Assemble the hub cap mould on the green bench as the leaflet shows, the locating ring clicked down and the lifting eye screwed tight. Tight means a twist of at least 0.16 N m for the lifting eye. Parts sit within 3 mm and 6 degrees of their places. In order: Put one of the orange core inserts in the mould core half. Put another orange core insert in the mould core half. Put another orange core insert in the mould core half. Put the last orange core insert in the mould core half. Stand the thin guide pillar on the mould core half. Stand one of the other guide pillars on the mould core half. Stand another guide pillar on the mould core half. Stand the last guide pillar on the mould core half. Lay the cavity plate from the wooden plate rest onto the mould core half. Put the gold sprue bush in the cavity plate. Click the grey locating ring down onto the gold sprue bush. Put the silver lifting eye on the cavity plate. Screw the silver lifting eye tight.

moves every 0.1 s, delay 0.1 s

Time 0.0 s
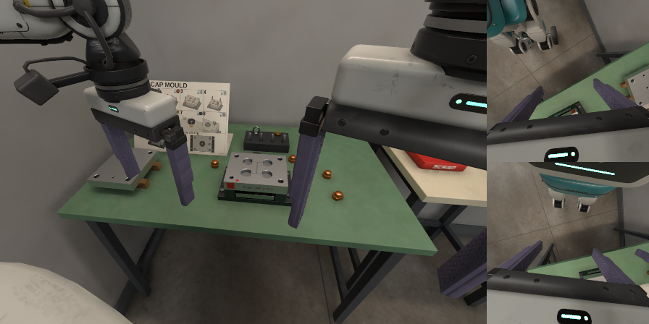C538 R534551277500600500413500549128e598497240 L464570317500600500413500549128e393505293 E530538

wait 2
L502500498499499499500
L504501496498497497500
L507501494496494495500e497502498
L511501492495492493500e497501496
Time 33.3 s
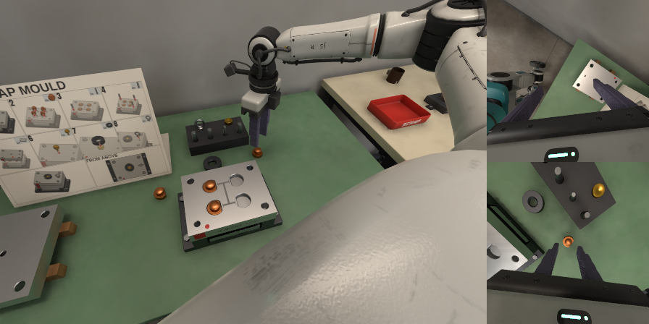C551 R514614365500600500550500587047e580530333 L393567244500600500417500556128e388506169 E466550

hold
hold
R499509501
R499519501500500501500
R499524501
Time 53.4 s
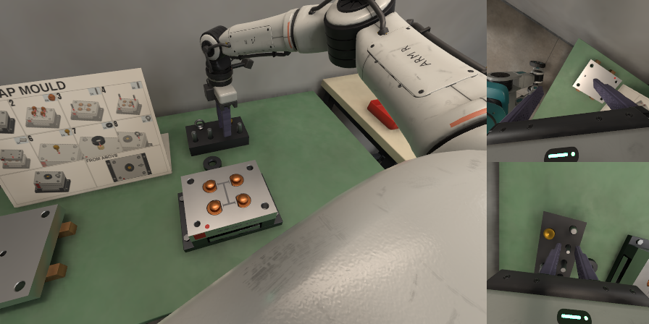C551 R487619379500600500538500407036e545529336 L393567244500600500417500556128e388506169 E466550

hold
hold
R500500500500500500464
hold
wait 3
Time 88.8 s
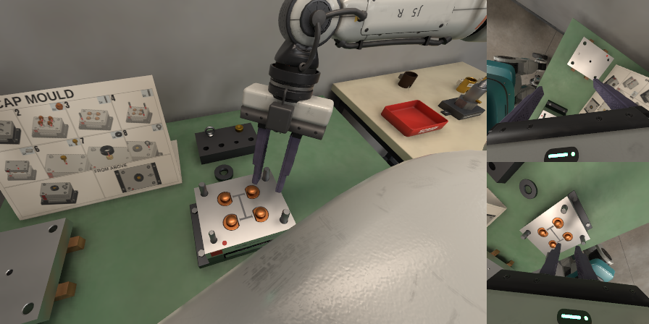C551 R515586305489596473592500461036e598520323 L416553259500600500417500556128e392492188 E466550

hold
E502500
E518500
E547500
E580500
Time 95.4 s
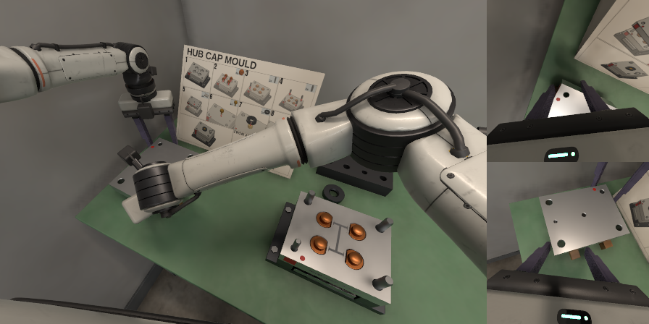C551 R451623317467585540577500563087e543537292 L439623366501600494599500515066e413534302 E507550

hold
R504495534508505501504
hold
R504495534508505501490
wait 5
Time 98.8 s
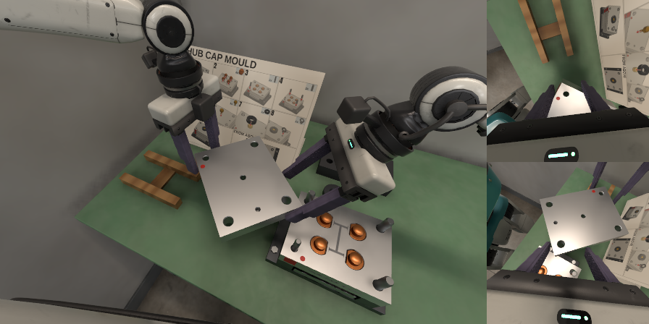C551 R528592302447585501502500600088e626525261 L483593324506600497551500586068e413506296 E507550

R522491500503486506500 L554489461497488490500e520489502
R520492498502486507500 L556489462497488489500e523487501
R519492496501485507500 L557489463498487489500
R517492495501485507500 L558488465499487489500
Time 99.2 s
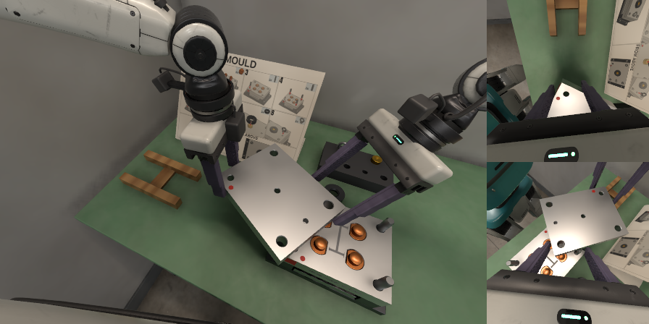C551 R545592300449585488477500597088e631529253 L496593310507600498529500596068e423499296 E507550

R516493494500484507500e501500498 L559488467500486489500
R515493492500483506500e499500502 L561488468500486488500
R513493491499484506500e500502501 L561487470500486488500
R508494490499485507500 L558487474501488488500
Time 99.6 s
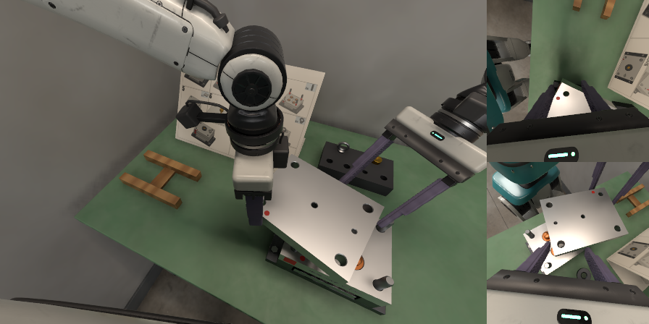C551 R560592298452585477457500590088e633530250 L510593298506600500507499600068e439493295 E507550

R504494491499487507500 L554487480502490487500
R497494491498490506500 L547487487501493487500
R491494492497493506500 L540486494501496488500e511494493
R485494493 L533487500502499488500e504494494
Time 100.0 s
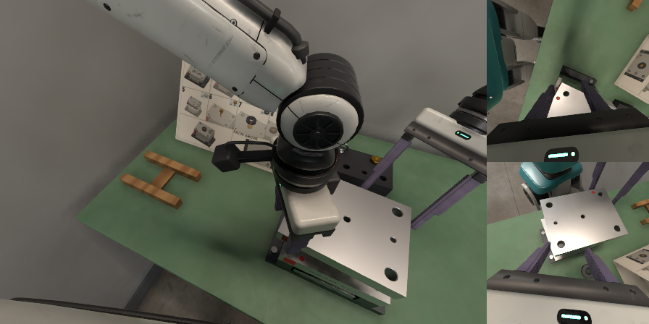C551 R573592296458585467439500579088e633531250 L524594285506600501485500599068e454490292 E507550

R481494493498498507500 Le497496497
R479494493498499506504
R478494494
hold
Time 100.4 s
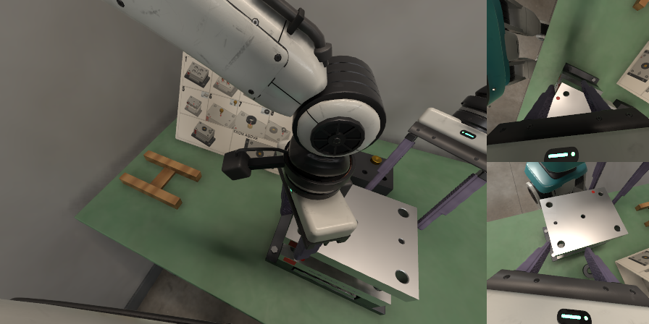C551 R574592296459585466436500577088e633531250 L526593284506600501483500598068e456489291 E507550

hold
R479494493497499507490
hold
hold
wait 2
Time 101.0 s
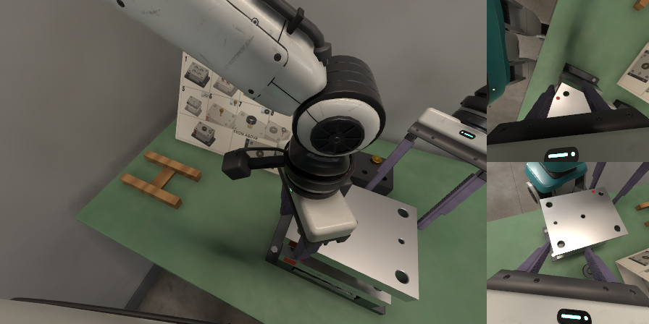C551 R574592296459585466436500577087e633531250 L525593283506600501482501598068e456489291 E507550

R478493493498498507495
hold
hold
hold
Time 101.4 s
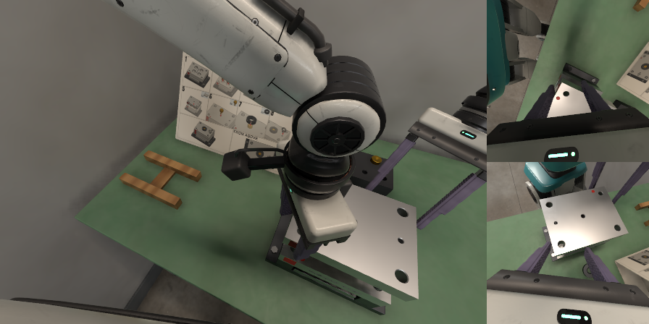C551 R574592296459585467437500577086e633531250 L525593284506600501482500598068e456489291 E507550

hold
R479494494
hold
R479494493497499507504
hold
R479494493497499506490
hold
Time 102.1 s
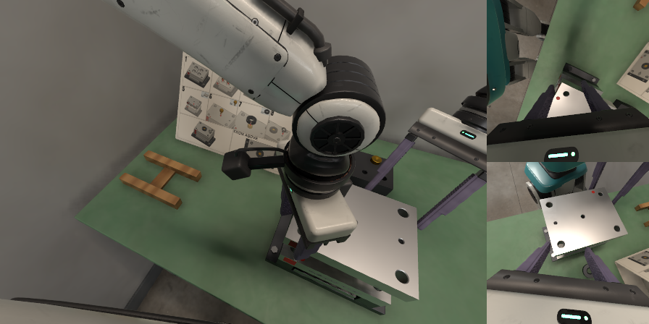C551 R574592296459585466436500577088e633531250 L526593284506600501482500598068e456489291 E507550

hold
R478493493498498507495 L526486507
hold
R478493493497498507500
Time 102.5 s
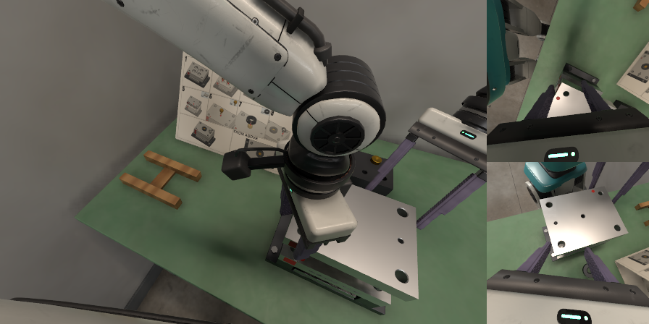C551 R574592296459585467437500577086e633531250 L525593284506600501482500598068e456489291 E507550

R479494493
hold
hold
hold
hold
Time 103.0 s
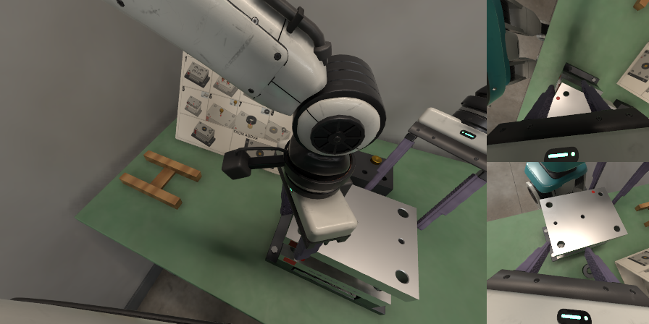C551 R574592296459585466436500577088e633531250 L526593284506600501482501598068e456489291 E507550

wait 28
R478496495497497506500 L527489505503500488500
R478499496497495506500 L529491504503498487500
R478502495497496506500 L529494505
R478504493 L528495507
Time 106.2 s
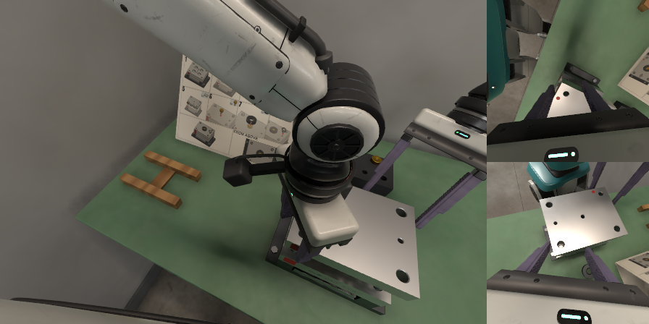C551 R574594297461585465433500575088e632531252 L526595283507600501479501598068e457489291 E507550

R478504492 L528496508
R478503492 L528495508
R477500493 L528492508
hold
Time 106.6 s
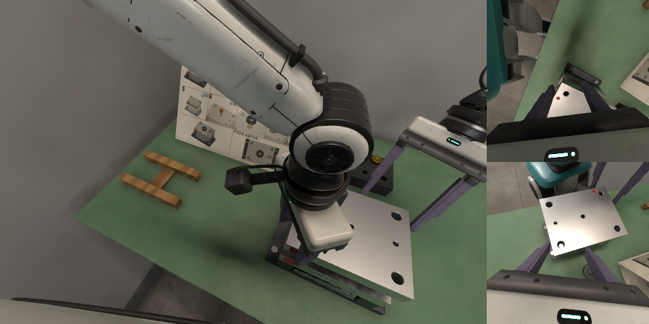C551 R574598297461585465433500575088e632533252 L526598282507600500479501598068e459490292 E507550

hold
hold
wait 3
R477500493 L528492508
R477506492 L528498508
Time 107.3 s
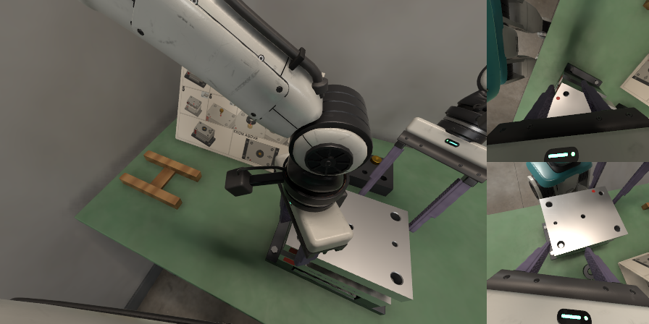C551 R574598297461585465433500574088e632533253 L526599283507600500478501598068e459491292 E507550

R477508492496499507500e497505506 L528501508
R477507492e496504508 L528500508
R477505493e496504508 L528498508
R477503492 L528495508
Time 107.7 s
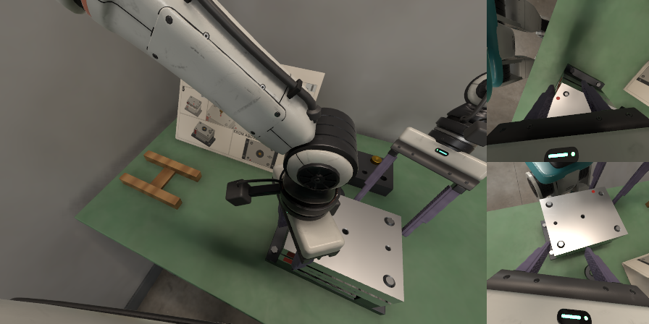C551 R574604297461585464433500575088e632534253 L526605282507600500479501598068e461493293 E507550

R477501492 L528493508503503489500
R478503492499499506500 L527493508
L527493508
hold
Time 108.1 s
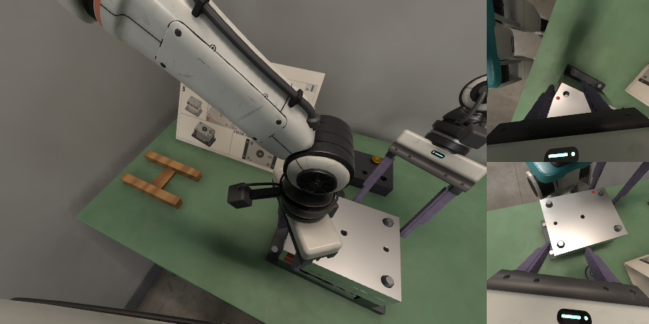C551 R575605297461585464433501574089e631535254 L526607283507600500479501598068e463494294 E507550

hold
hold
hold
R478503492
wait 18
R485503495500500505510 L517495506503503493510
R493503497500502503508 L508497505502504495508e498496498
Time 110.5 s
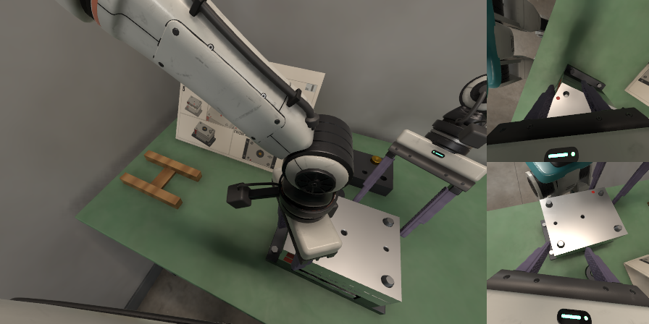C551 R574605297461585464433501575088e631535254 L526606283507600500479501598068e462494294 E507550

R499503500501503501500 L500499503502504498500
R503502503502502501500 L494500502501503500500
R504501503 L490502500
R502500501501501501500 L496501500
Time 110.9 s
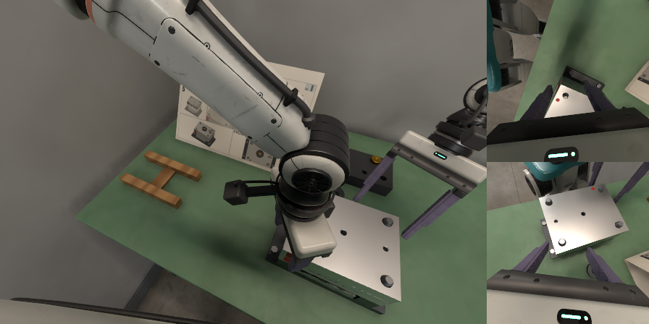C551 R576606298460585466436501577097e632535253 L524606283506600501482500598077e462494293 E507550

R500499500
R499499500500500500500
hold
R500500500
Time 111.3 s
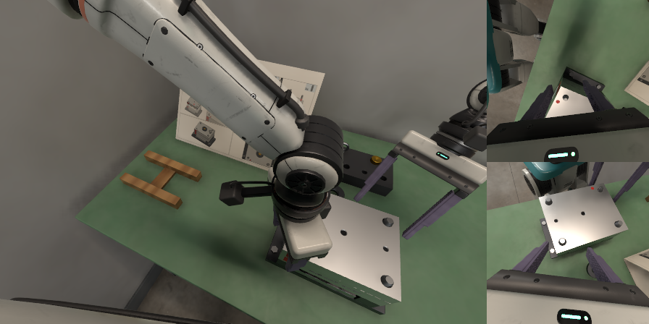C551 R576606298460585467436500577097e632535252 L524607283507600501483500598076e461493293 E507550

hold
hold
hold
R500491500500500500460 L500490500
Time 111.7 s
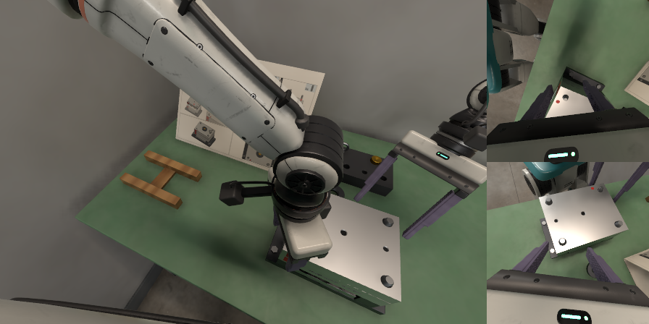C551 R576606298460585467436500577097e632535252 L524607283507600501483500598076e461493293 E507550

R500482500500500500460 L500480500
R500477501501501498460 L498476500
R502478505503502496500 L495475501500500501500
R509486519506504493460 L482473504e475487494
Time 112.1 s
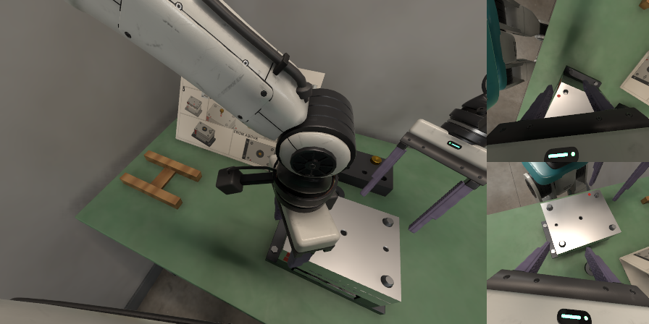C551 R576598298461587468437500578080e633533251 L524598283507600501483500598076e457491293 E507550

R516495534507506490500e494490510 L469472507500500501500e461485493
R520503542507506490500e490491517 L460474509e453489493
R521509544507506490500 L455478510e448493492
R522513544507506490500 L453481510499500502500e449497490
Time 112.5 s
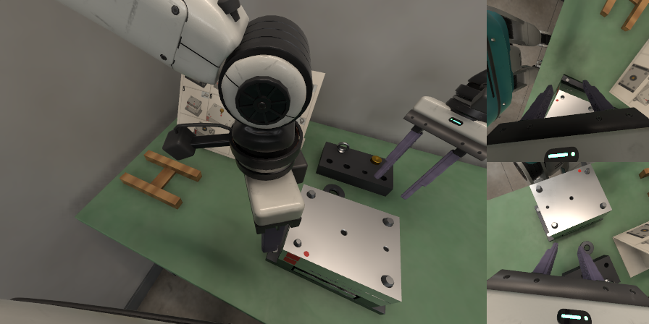C551 R584597313471594480444500583050e631529255 L509586286506600501483500598076e441485290 E507550

R523514545507505489500 L453481509
R523515545507505489500 L453481509500500502500
R523514544507506489500 L453481510500500502500
R522513543506506489500 L453481510e454507478
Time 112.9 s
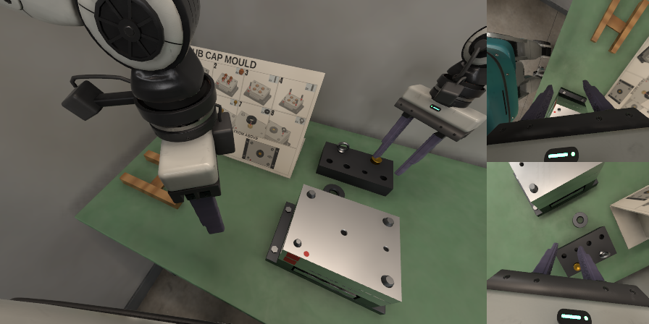C551 R593602333485599491451500587050e624529265 L489577290505600501483500598076e417485284 E507550

R521512540506505489500 L453481510499500502500e457509476
R516510531505504491500 L452481510500500503500e460513477
R511507520503503494500 L453481511e463516477
R506504510 L453481511500500502500e466518476
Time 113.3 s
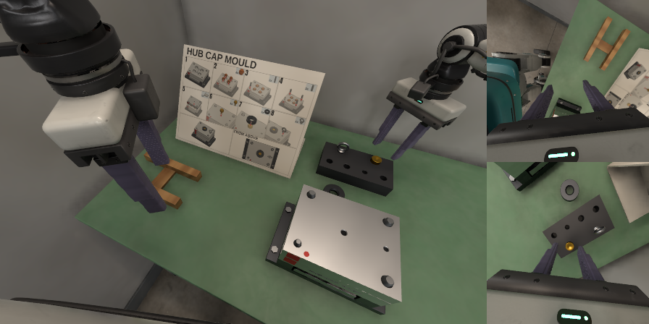C551 R601607348499600499458501591050e615530275 L468569294504600501483500599076e396490273 E507550

R502502503 L452481511e471520477
R500501501501500500500 L453481510500500503500e474523481
R500500500 L453481510e478525486
L454481511
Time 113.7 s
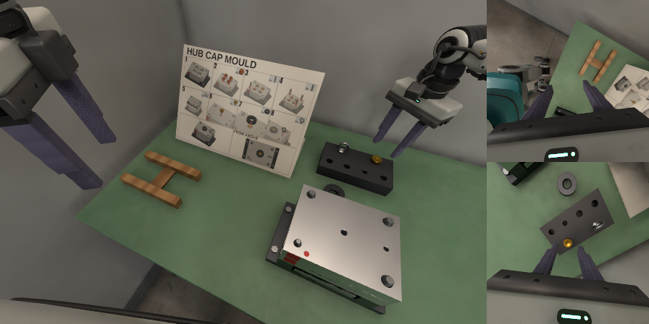C551 R602608350500600500458500591050e613530276 L447560299502600501483499599076e382500263 E507550

L456482510499499502500
L466486508
L477491506500500502500
L488495503
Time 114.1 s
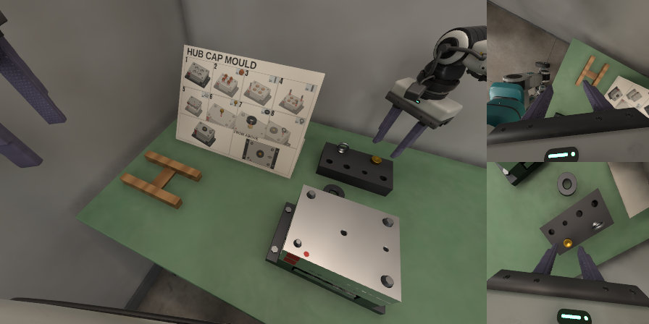C551 R602608350500600500458500591050e614531276 L431554302502600500483500599076e375509257 E507550

hold
hold
L500500501
R500502500
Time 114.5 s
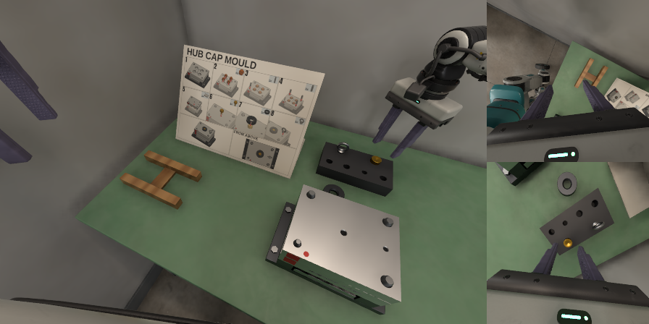C551 R602608350500600500458500591050e614531276 L429553303500600500483500599076e374510257 E507550

R499510500
R499519500
R500523500
R501523500
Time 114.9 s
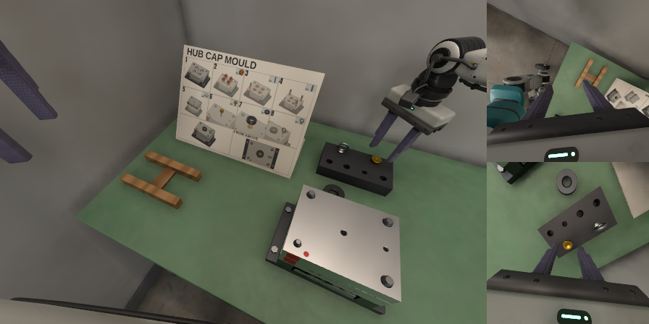C551 R602613350500600500458500591050e613533277 L429553303500600500483500599076e375510257 E507550

R500520500
R500516500
R500509500
R500503500
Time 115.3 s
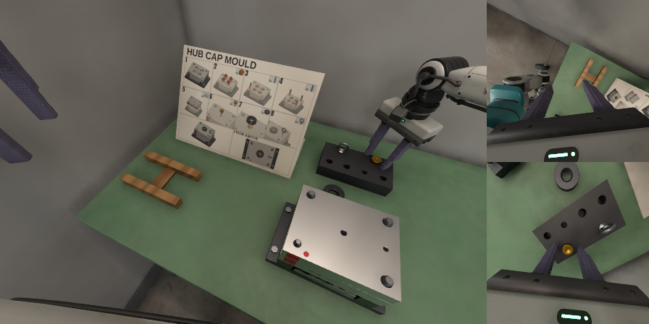C551 R602622350500600500458500591050e612537277 L429553303500600500483500599076e375510257 E507550

hold
hold
R500500500500500499460
R500500500500500499460
R500500500500500500460
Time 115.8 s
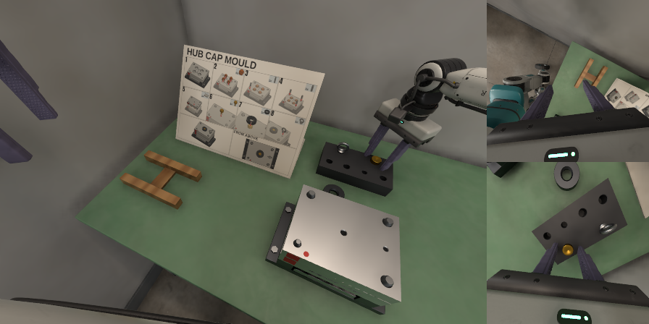C551 R602622350501600500458500591050e612537277 L429553303500600500483500599076e375510257 E507550

hold
R500500500500500500460
R500500500500500500473
hold
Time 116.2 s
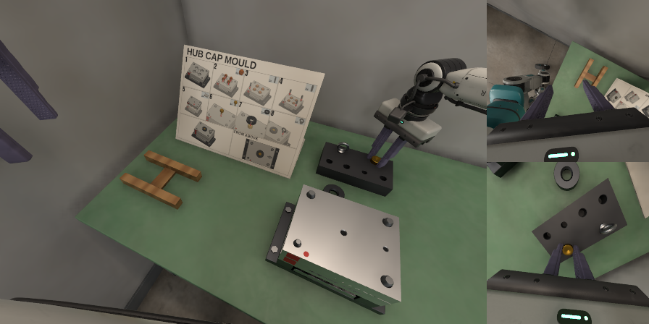C551 R602622350501600500458500591026e612537277 L429553303500600500483500599076e375510257 E507550

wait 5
R500490500
R500479500
R499473499500496500500
R497471496500492500500
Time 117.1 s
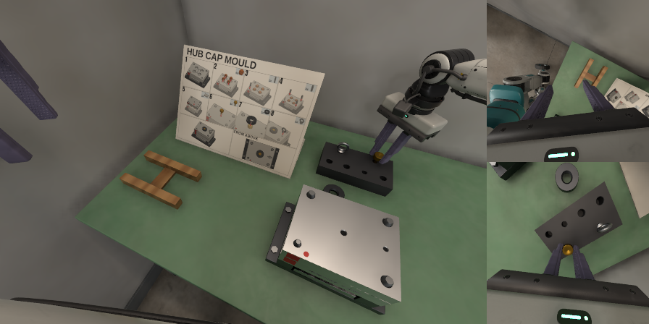C551 R602616350501600500458500591026e613535277 L429553303500600500483500599076e375510257 E507550

R489469486500485500500
R480468475500480500500
R473473467499481500500e516481480
R470479463499483501500
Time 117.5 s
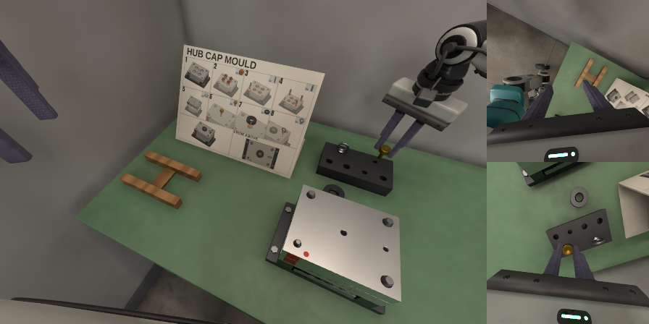C551 R596602342501600501437500578026e618528272 L429553303500600500483500599076e374510257 E507550

R469485461499485501500
R468488459498487500500
R467489459498486500500
R467490459499484501500
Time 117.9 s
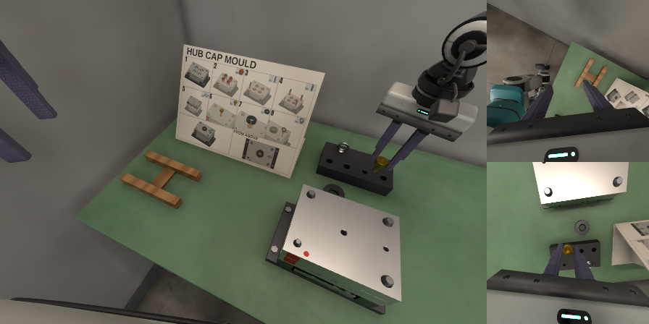C551 R582596324501600501421500562026e624523264 L429552303500600500483500599076e374510257 E507550

R467491459499484501500
R467490459499484500500
R467490459499484500500e498490499
R467491459499484501500
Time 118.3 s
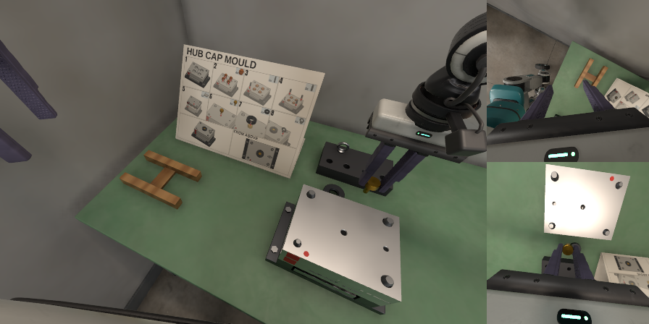C551 R568591306501600501408500540026e626521260 L429552303500600500483500599076e375510257 E507550

R467494460498485501500
R470498463498486500500
R478504473499486500500
R487509485499488501500
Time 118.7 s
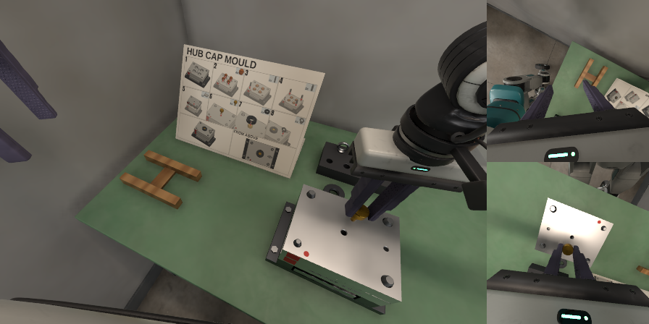C551 R555589290501600501402501518026e624518262 L429552303500600500483500599076e375510257 E507550

R494507493499493501500
R498503498
hold
hold
hold
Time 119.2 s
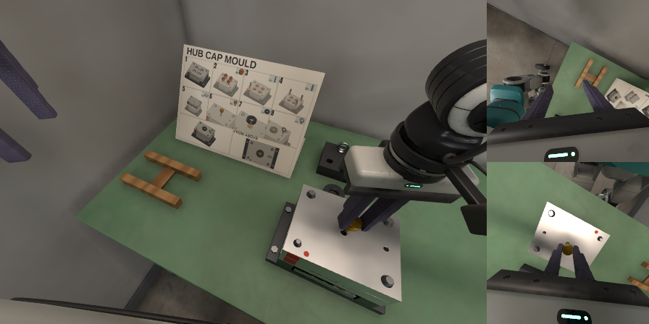C551 R552592287500600500400500510026e623519263 L429552303500600500483500599076e375510257 E507550

R500504500
R500509500
R500510499500499500500
R500509499
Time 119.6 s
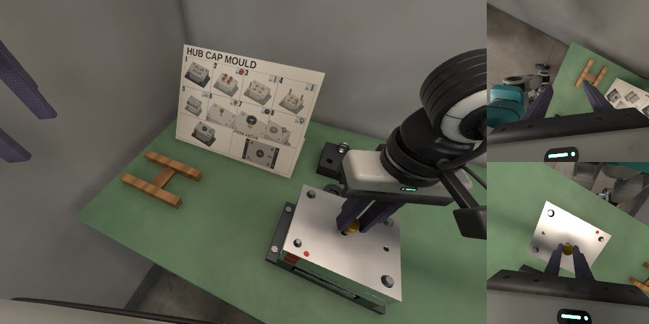C551 R552594287500600500400500510026e623520264 L429552303500600500483500599076e375510257 E507550

R500511500e500502501
R500514500e499503502
R500514500
R500512500
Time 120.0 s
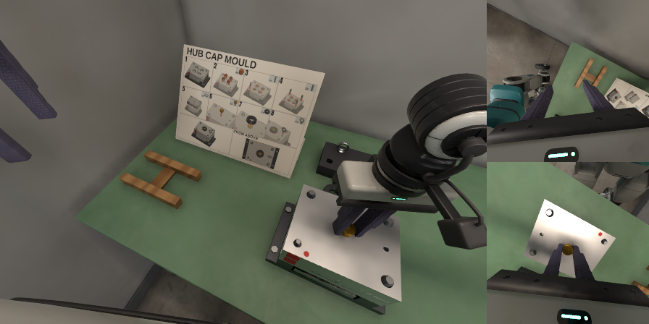C551 R553600287501600500400501509026e623521265 L429553303500600500483500599076e375510257 E507550

R500507500
hold
hold
R500502500500500500516
R500501500
